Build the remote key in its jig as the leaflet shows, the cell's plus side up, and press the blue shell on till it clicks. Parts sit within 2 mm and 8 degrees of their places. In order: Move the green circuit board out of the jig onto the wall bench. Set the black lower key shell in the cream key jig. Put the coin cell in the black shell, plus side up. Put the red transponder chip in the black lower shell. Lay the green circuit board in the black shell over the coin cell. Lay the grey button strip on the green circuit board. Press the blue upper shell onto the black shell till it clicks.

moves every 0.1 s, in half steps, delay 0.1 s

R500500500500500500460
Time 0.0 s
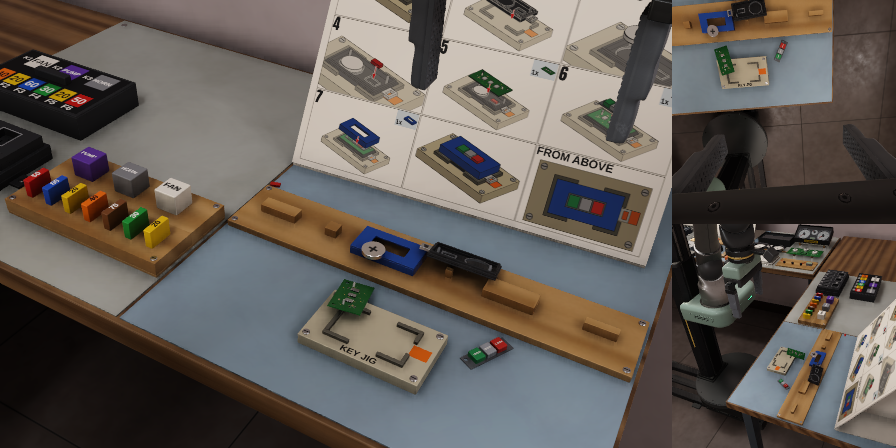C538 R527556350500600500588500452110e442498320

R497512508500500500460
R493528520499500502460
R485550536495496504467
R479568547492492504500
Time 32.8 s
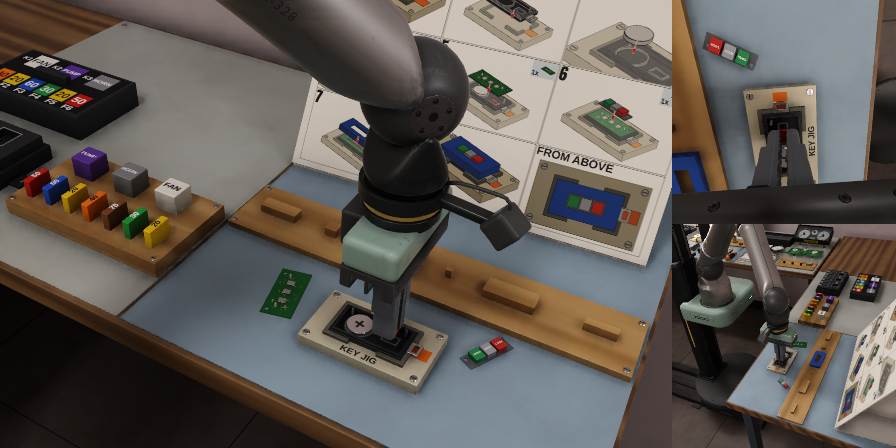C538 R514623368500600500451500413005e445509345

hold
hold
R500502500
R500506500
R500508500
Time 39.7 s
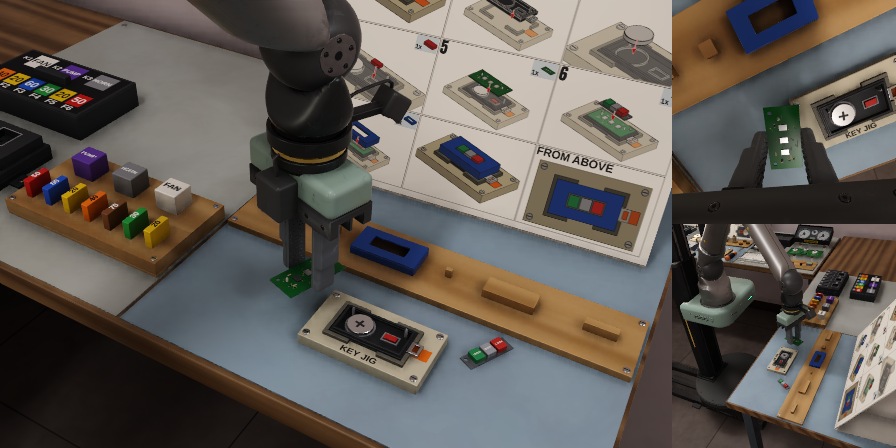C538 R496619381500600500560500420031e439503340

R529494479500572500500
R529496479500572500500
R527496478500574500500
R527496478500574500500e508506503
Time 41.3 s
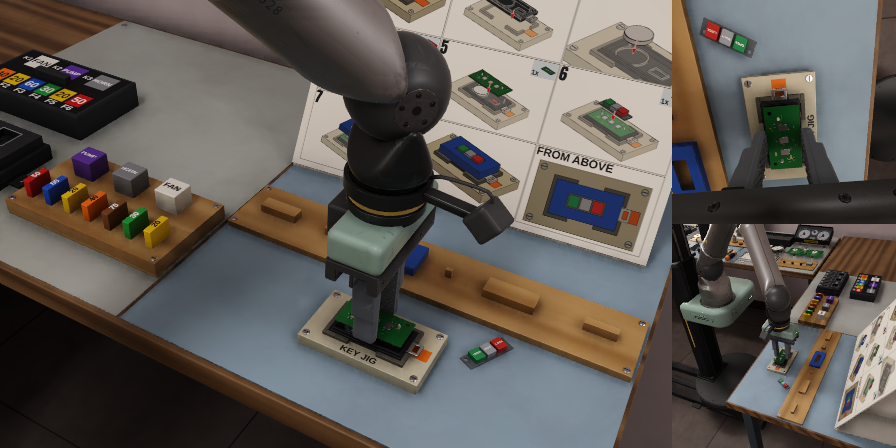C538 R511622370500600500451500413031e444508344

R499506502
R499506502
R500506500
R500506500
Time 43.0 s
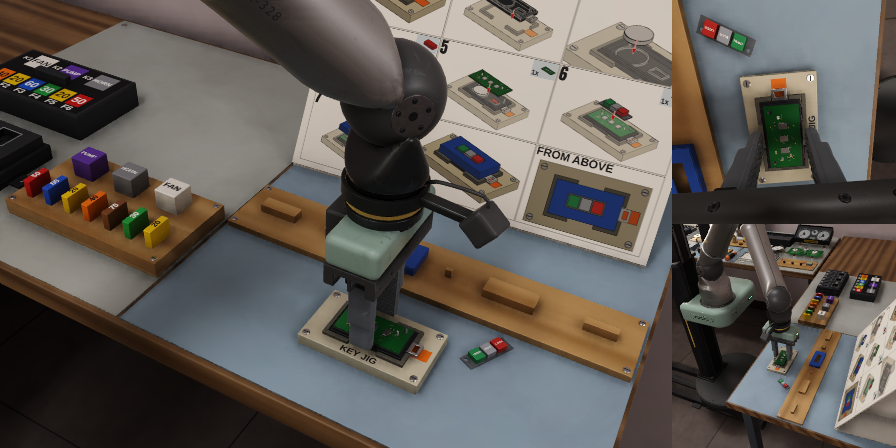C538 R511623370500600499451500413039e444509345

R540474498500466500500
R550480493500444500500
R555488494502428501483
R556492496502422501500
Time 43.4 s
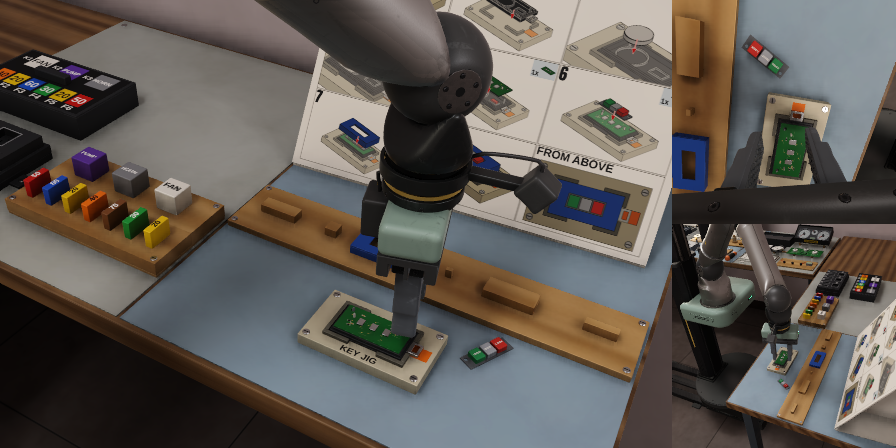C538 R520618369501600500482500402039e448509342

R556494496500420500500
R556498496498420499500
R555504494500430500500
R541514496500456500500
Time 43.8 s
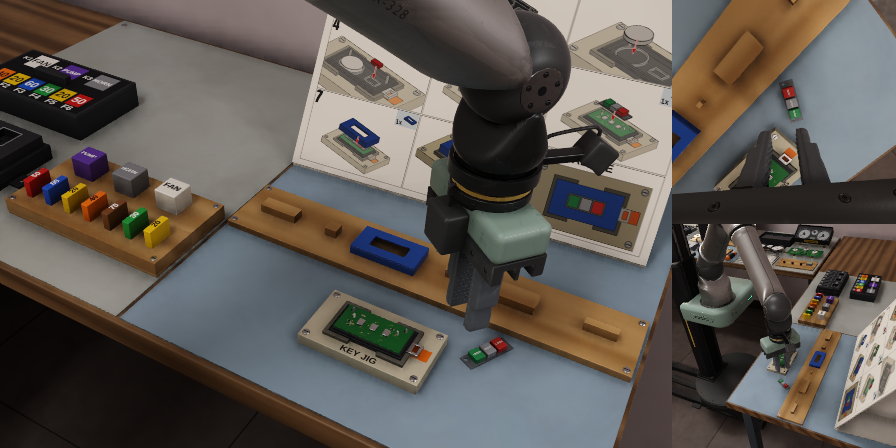C538 R532618368500600500541500409022e458515338

R525524497500482500500
R510522500
R504514498
R500506500
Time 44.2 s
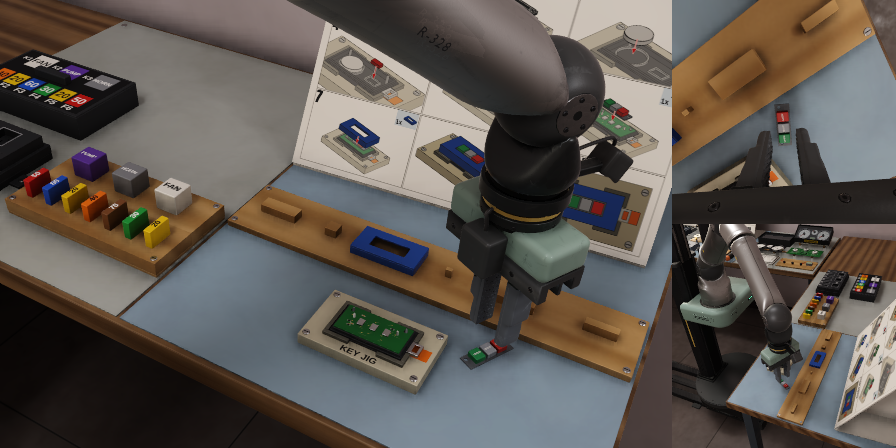C538 R537622368500600500553500415022e463519337

hold
hold
R499512502
R500524500
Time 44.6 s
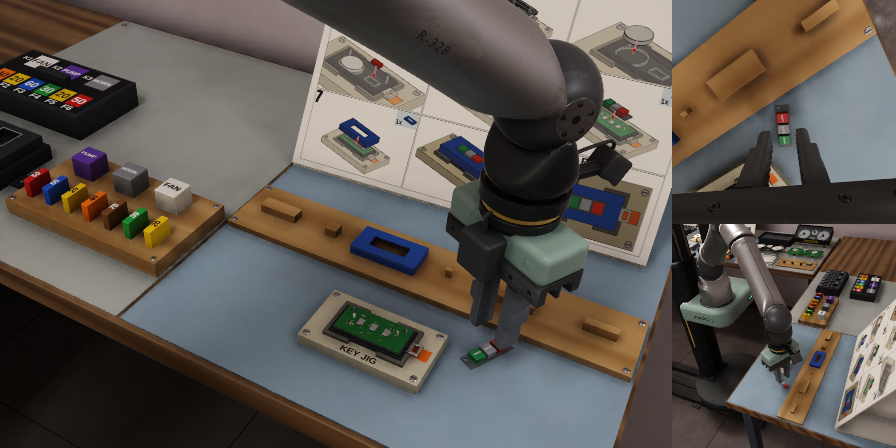C538 R537622368500600500553500415022e464520338

R500528500
R498522499
R498516499
R500510500
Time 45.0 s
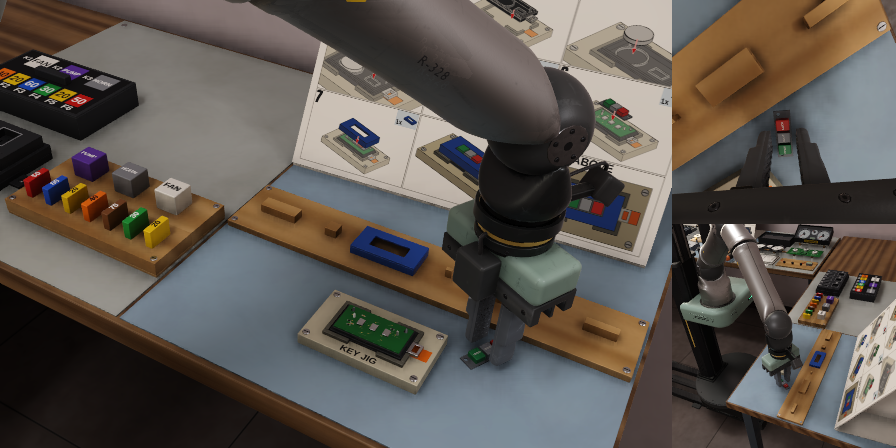C538 R537628367500600500553500415022e465522338

hold
hold
R500500500500500500487
hold
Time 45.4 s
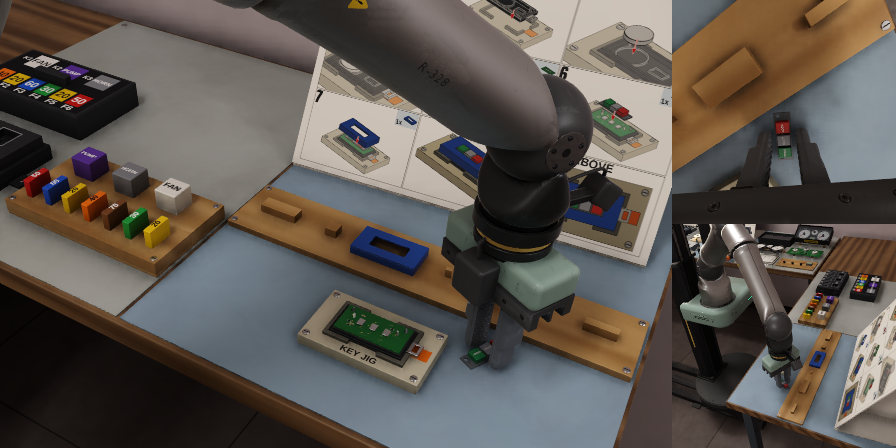C538 R537629367500600500553500415022e466522339

hold
hold
R500500500500500500497
R500500500500500500505
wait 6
R500490500
R499480502500504500500
R489466501500516500500
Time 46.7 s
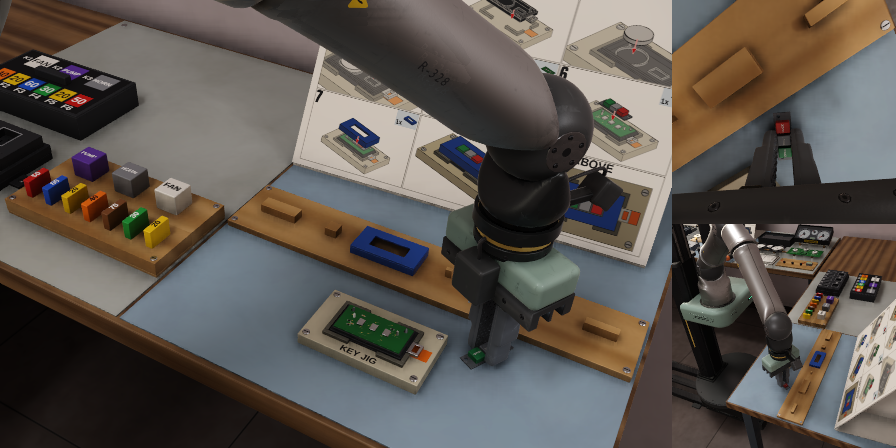C538 R537628367500600500553500415012e465522338

R476456502500532500500
R458458503500556500500
R444472504500574500500
R437482507502580501500
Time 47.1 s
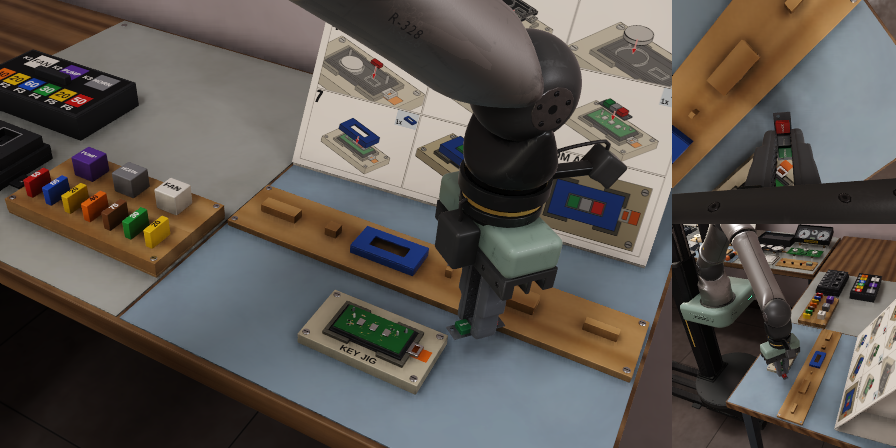C538 R532620368500600500530500404012e458516339

R437488507500580503500
R437494507499578502500
R438500505499570502500
R455512503500544500500
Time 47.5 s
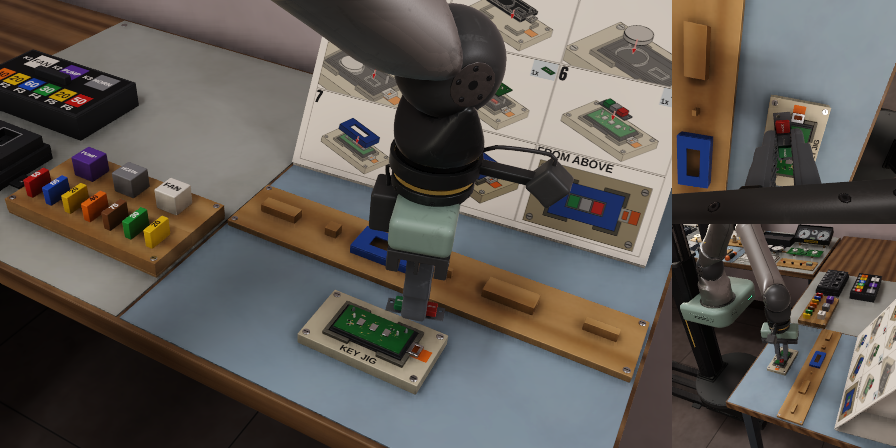C538 R517617369500600500470500405012e447509342

R473522502500516500500
R489522501
R497516500
R500508500
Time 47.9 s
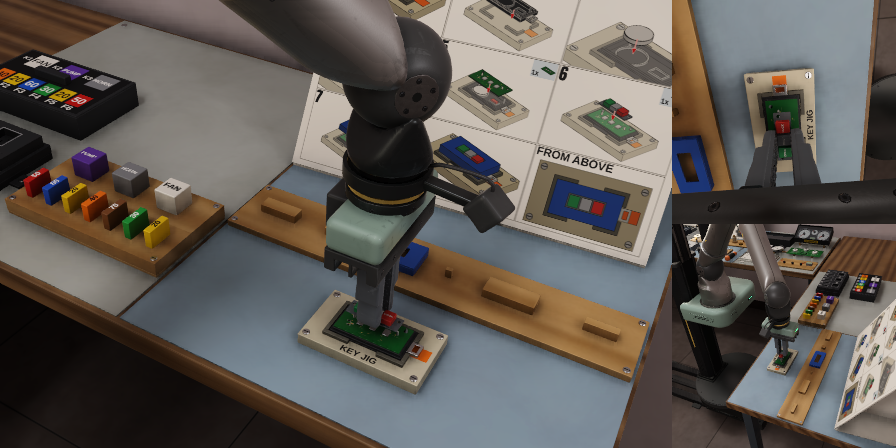C538 R510620370500600500451500413012e443507344

hold
hold
hold
R500502500
R502504501
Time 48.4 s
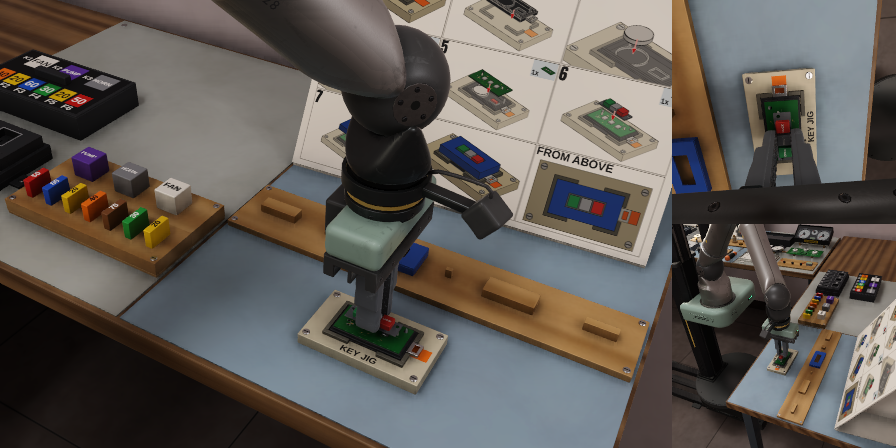C538 R510621370500600500452500412012e443508344

R502506501
R500506500
R498506499
R500506500
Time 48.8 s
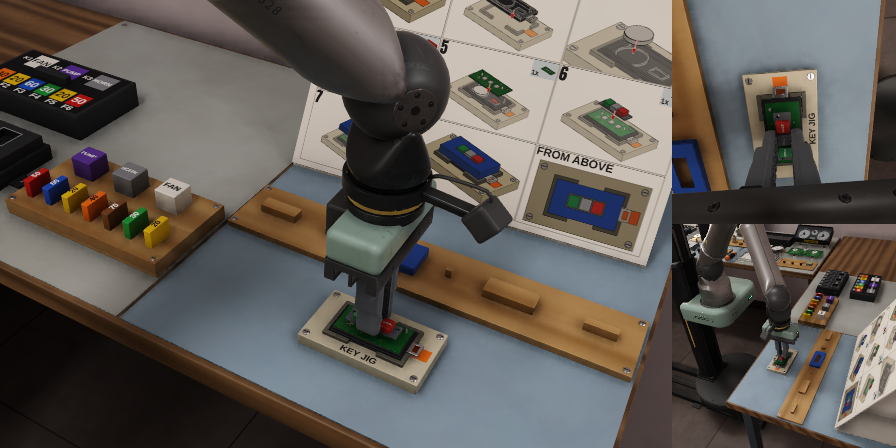C538 R511623370500600500452500412012e444508344

hold
hold
hold
R500500500500502500510
R500500500500502500507
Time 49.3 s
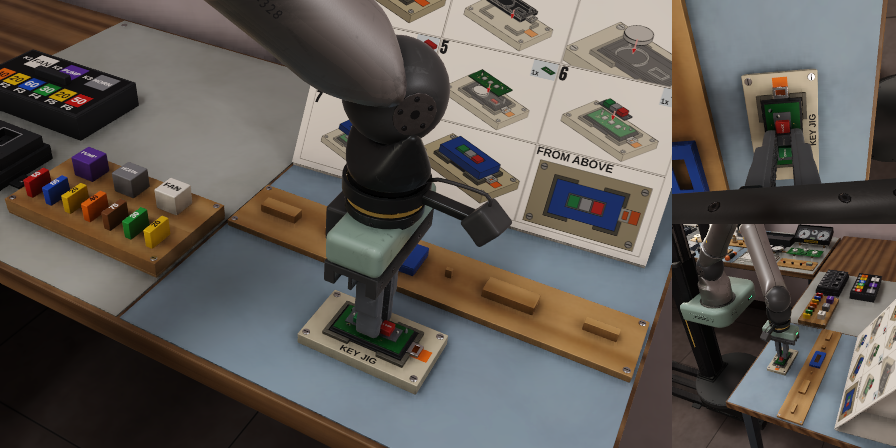C538 R511623370500600500452500413012e444509345

hold
hold
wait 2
R501490498
R500482503
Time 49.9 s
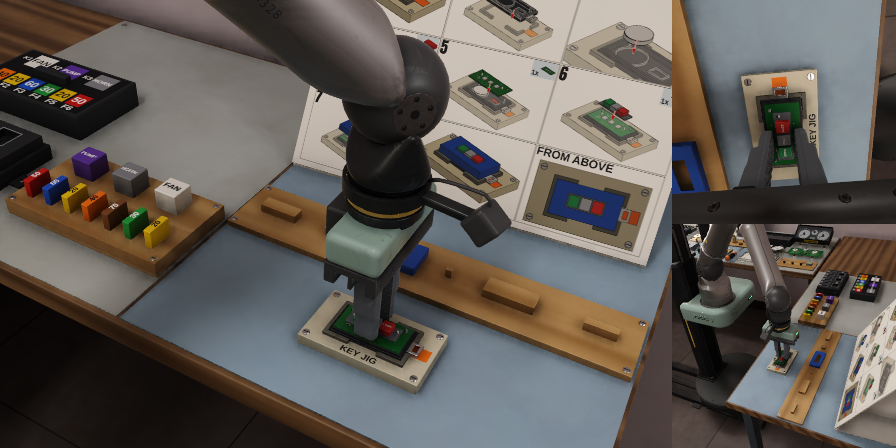C538 R511623370500600500451500413019e444509345

R503476525
R510474553
R515476579
R518480597498500499529
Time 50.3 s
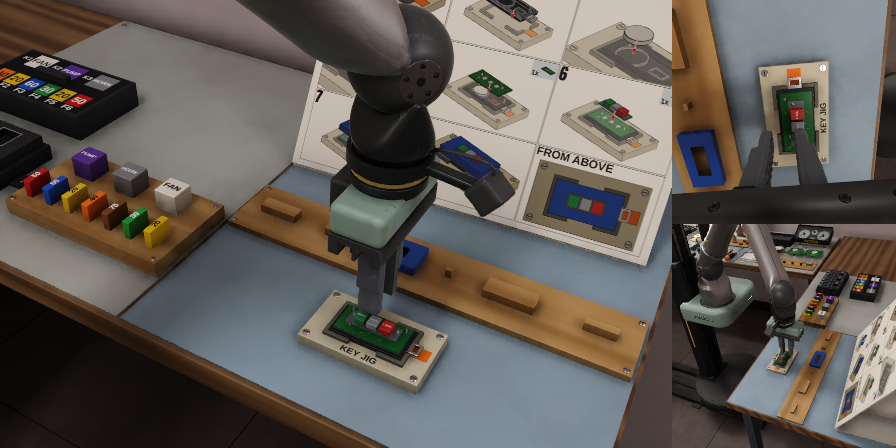C538 R512618376500600500451500413019e443509346

R515486598
R514496584
R510512556
R506524532
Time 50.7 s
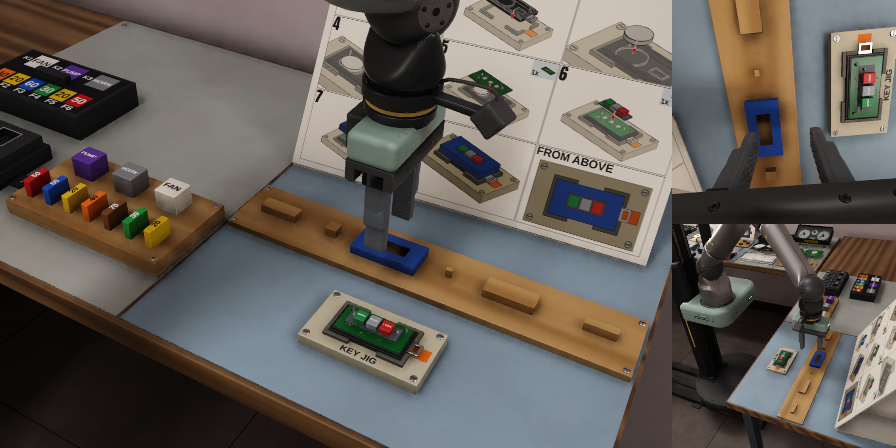C538 R515615396500600499451499413048e445516356

R503522512
R500514503
R500506500
hold
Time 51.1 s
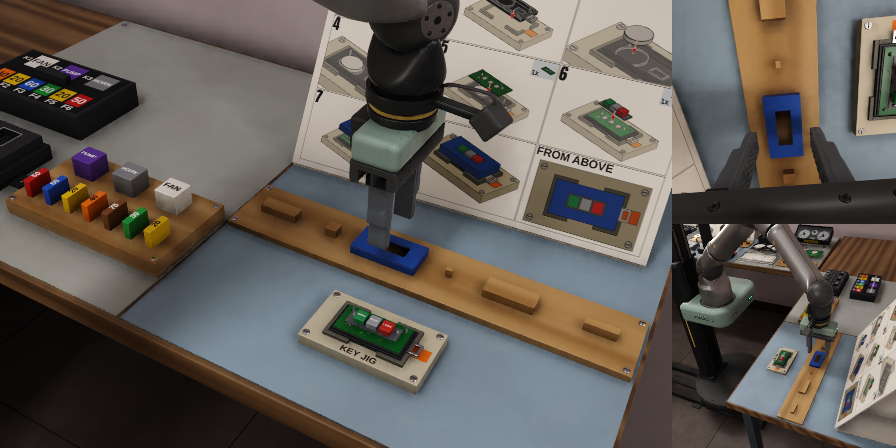C538 R516619400500600500451500413048e447520359

hold
hold
R501512498
R501526498
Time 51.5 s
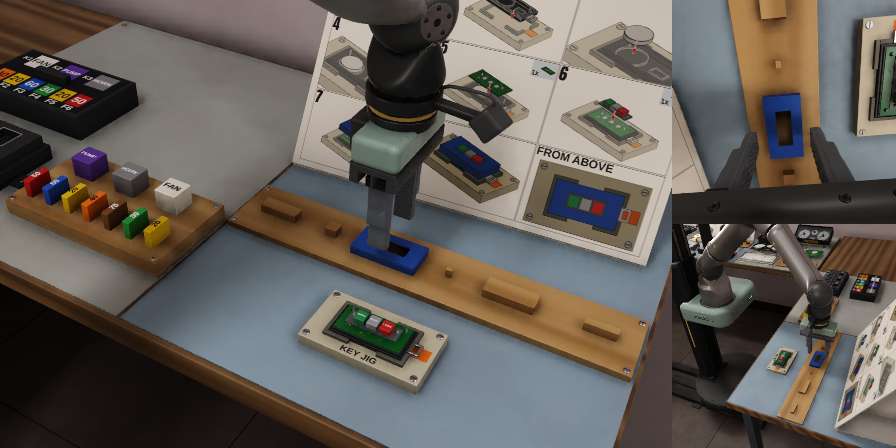C538 R516620400500600500451500413048e447520359

R500528500
R498522499
R498516499
R500510500
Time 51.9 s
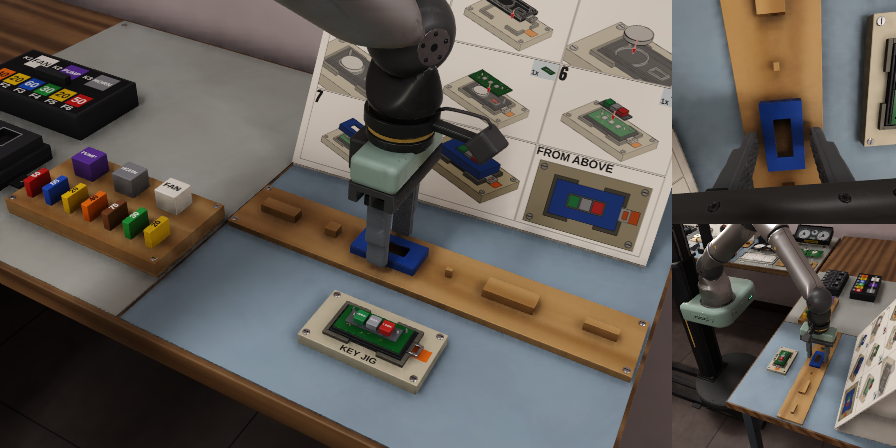C538 R516625400500600500451500413048e448522360

hold
hold
R500500500500500500478
hold
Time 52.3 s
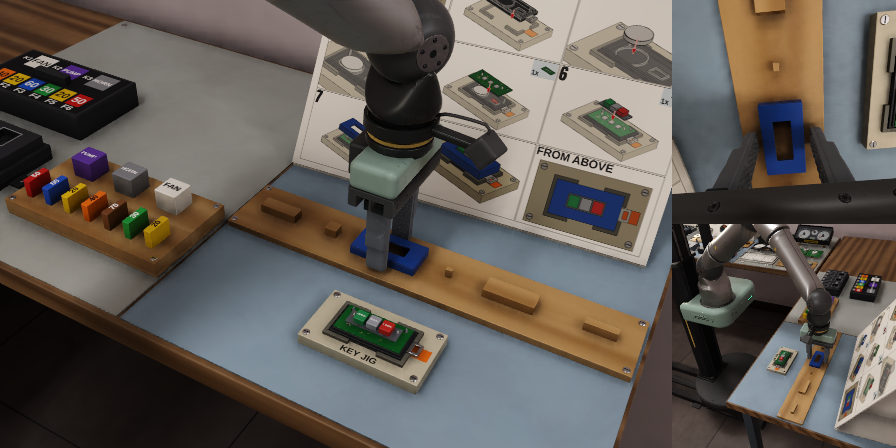C538 R516626400500600500451500413048e448522360

hold
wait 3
R500492500
R500482497
R498472486
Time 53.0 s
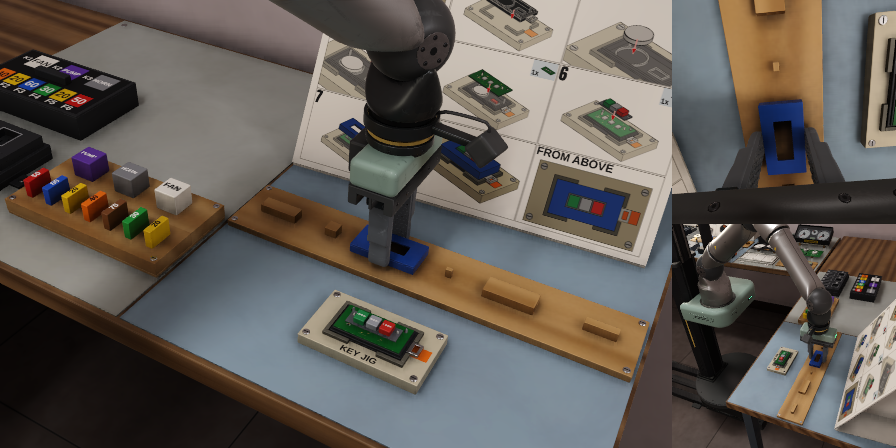C538 R516625400500600500451500413038e448522360

R495468471
R490470444
R486478423
R485484415
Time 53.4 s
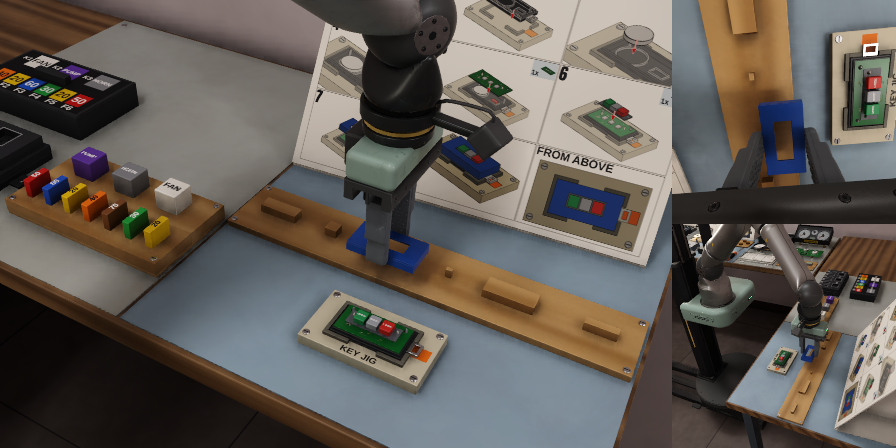C538 R514619391500600500451500413038e446516355

R486490416
R488498427
R491506440
R492516461
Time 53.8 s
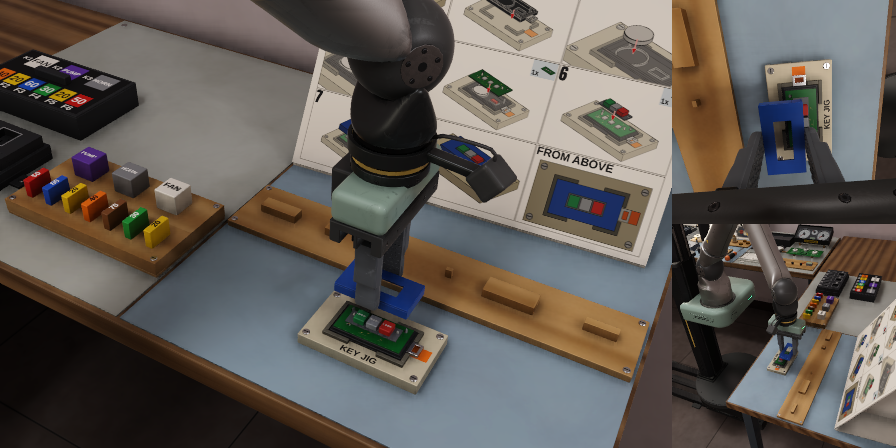C538 R511617374500600500451500413038e442508346

R496522482
R499522494
R501514498
R500506500
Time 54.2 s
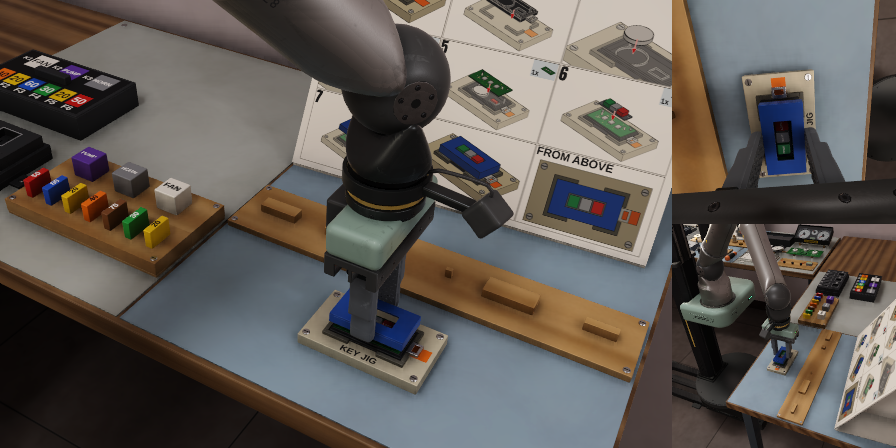C538 R511622370500600500451500413038e443508344

hold
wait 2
R500502503
R500506503
R500508500
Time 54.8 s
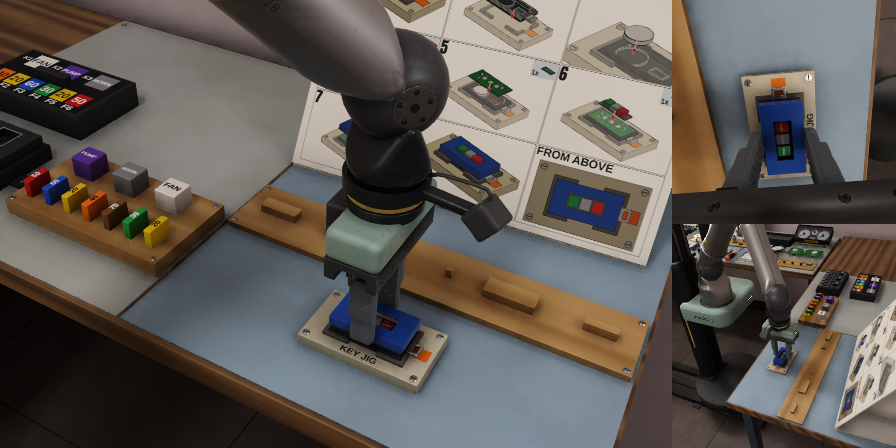C538 R511622370500600500451500413038e444508345

R500506500
R500506500
R500506500
hold
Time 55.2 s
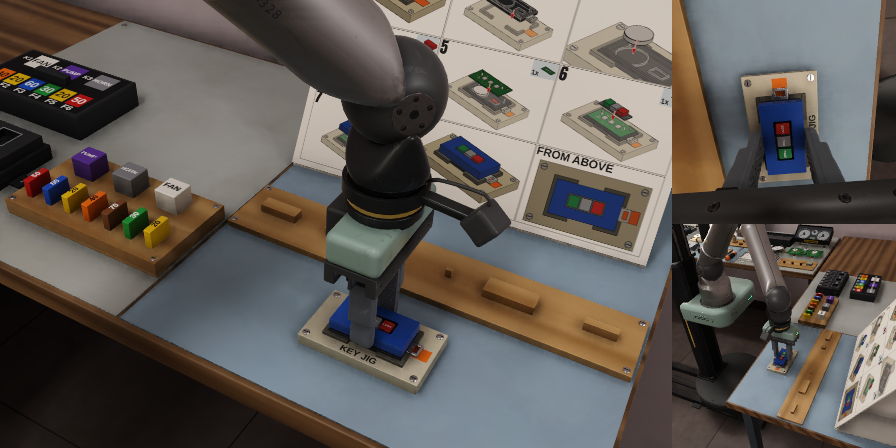C538 R511624370500600500451500413038e444509345

hold
R500506500
R500508500
R500512500
R500514500
R500516500
R500518500
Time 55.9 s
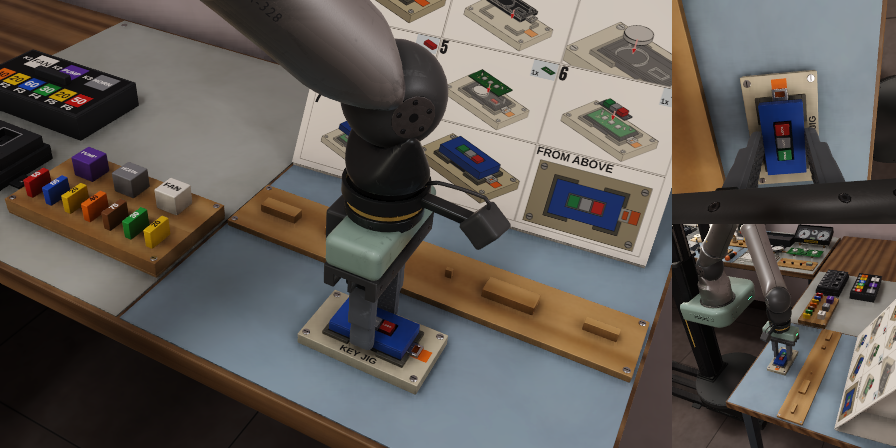C538 R511624370500600500451500413038e444509345

R500520500
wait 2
R500510500
R500502500
hold
R500500500500500500510
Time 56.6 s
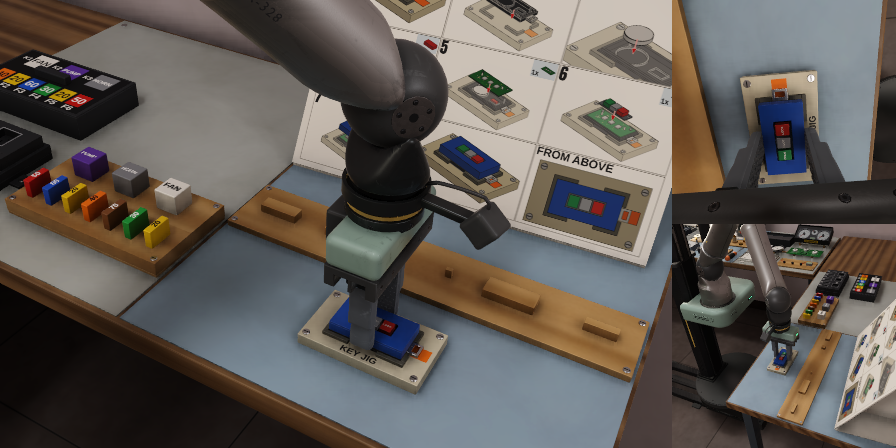C538 R511624370500600500451500413038e444509345

R500500500500500500509
hold
hold
hold
R500492500
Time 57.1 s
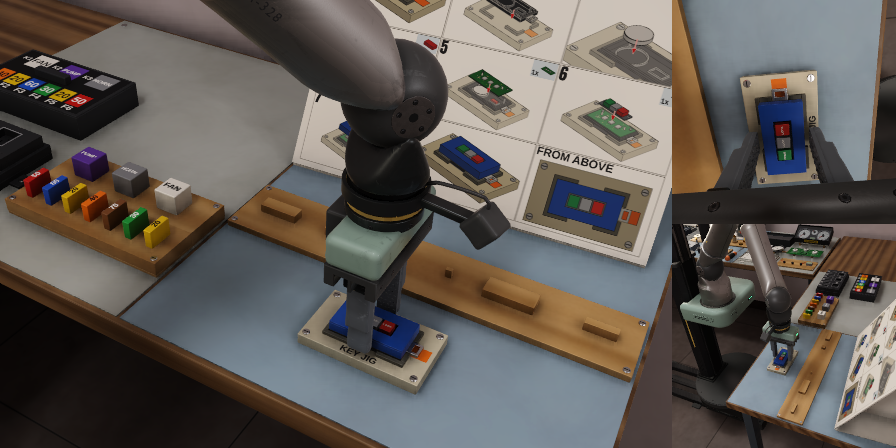C538 R511624370500600500451500413047e444509345

R500482500
R500466500
R500454500
R500448500
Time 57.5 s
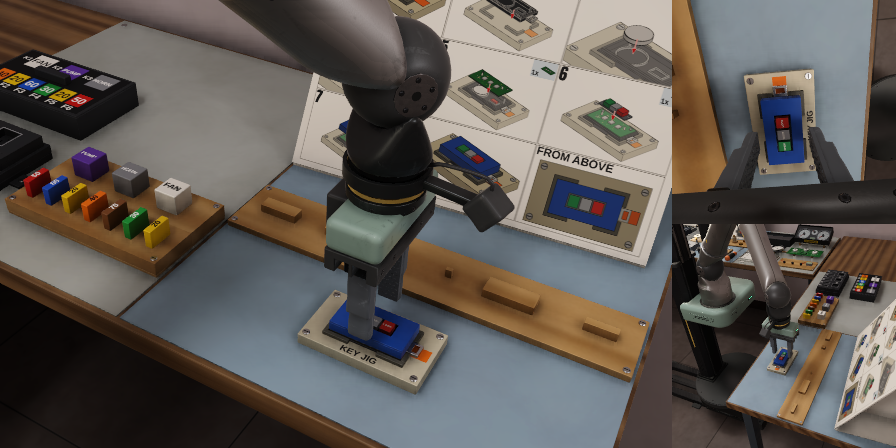C538 R511618370500600500451500413047e443507344

R500448500
R500454500
R500466500
R500484500
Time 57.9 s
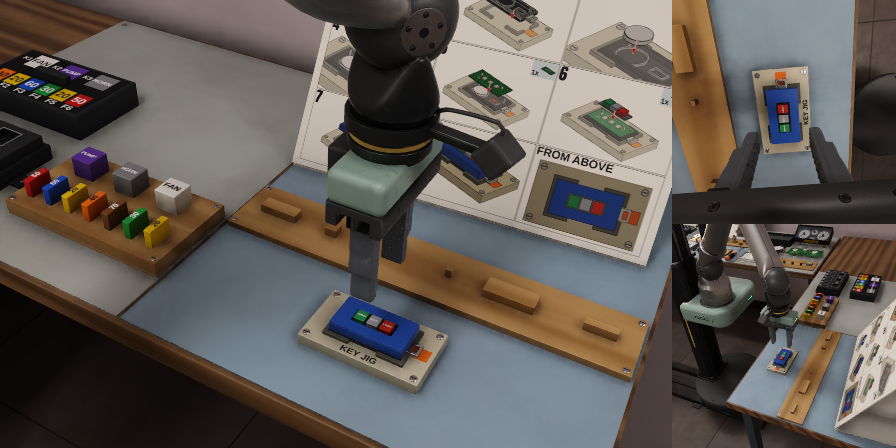C538 R511608370500600500451500413047e439504341

R500496500
hold
hold
hold
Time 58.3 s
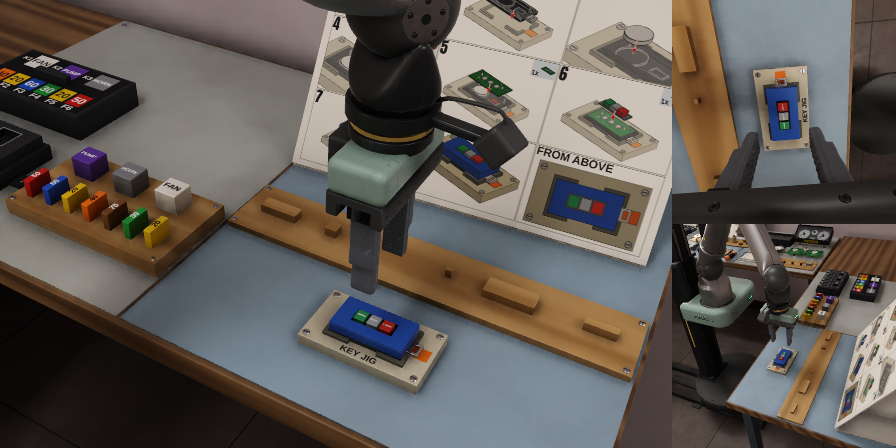C538 R511607370500600500451500413047e438503340

hold
hold
hold
hold
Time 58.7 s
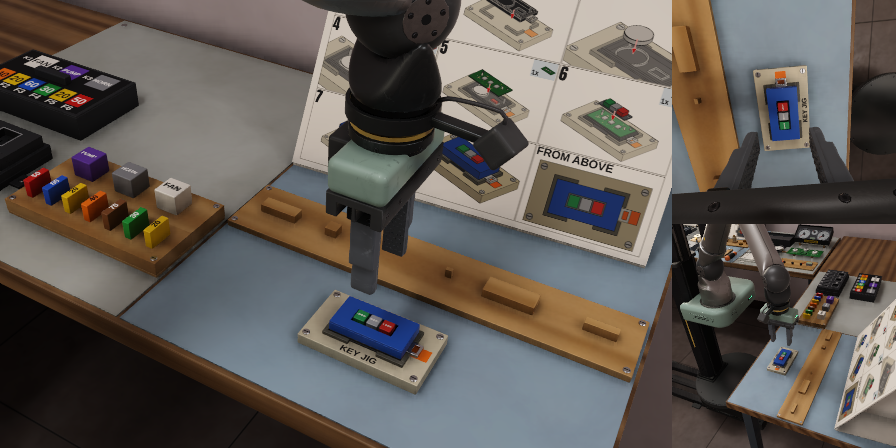C538 R511607370500600500451500413047e438503340

done
